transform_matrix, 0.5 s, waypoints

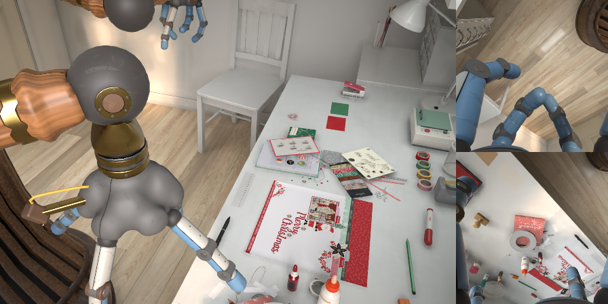R 788 -275 332, 0 0 -100, 0 100 0, 195, tips 0 -109 179, 146 0 157, 0 109 179, -146 0 157. L 457 581 343, 0 0 -100, 0 -100 0, 110, tips 0 142 158, 37 0 179, 0 12 146, -37 0 179. Camera 1026 -573 794, -27 76 -59, 94 34 0
right matrix: -1.000 0.000 -0.002 0.788 0.000 1.000 0.000 -0.275 0.002 0.000 -1.000 0.332; gripper: 0.195; thumb: 0.000 -0.109 0.179; index: 0.146 0.000 0.157; middle: 0.000 0.109 0.179; ring: -0.146 0.000 0.157
left matrix: 1.000 0.000 -0.002 0.457 0.000 -1.000 -0.001 0.581 -0.002 0.001 -1.000 0.343; gripper: 0.110; thumb: 0.000 0.142 0.158; index: 0.037 0.000 0.179; middle: 0.000 0.012 0.146; ring: -0.037 0.000 0.179

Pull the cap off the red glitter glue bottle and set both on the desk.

right matrix: -0.984 -0.147 0.102 0.781 -0.141 0.988 0.064 -0.256 -0.110 0.049 -0.993 0.317; gripper: 0.161; thumb: 0.000 -0.093 0.179; middle: 0.000 0.086 0.179
left matrix: 0.987 0.139 0.084 0.515 0.148 -0.983 -0.108 0.507 0.068 0.119 -0.991 0.313; gripper: 0.098; middle: 0.000 0.025 0.124
